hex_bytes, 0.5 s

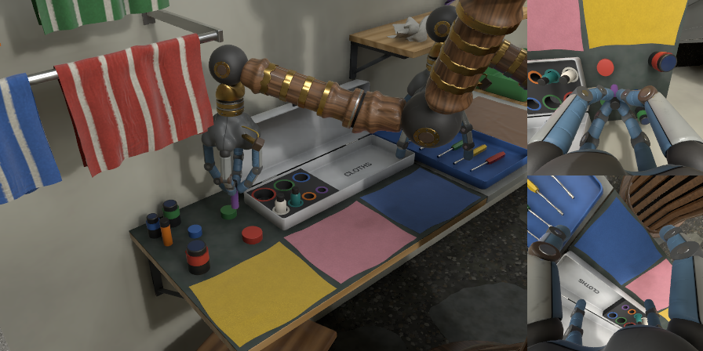R 390 590 1128, 0 100 0, -80 0 -61, 195, tips 0 -110 179, 109 0 179, 0 109 179, -109 0 179. L -98 618 985, -4 100 -6, -19 -7 -98, 12, tips 0 16 178, 17 0 178, 0 -16 179, -15 0 179. Base. Camera 1541, -2 52 86, 100 5 0

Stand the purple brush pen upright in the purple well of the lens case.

800800800800800800000800800800800800800800800800800800800BBD55E730800800800FFF800800800800800800800800800800800800800800800
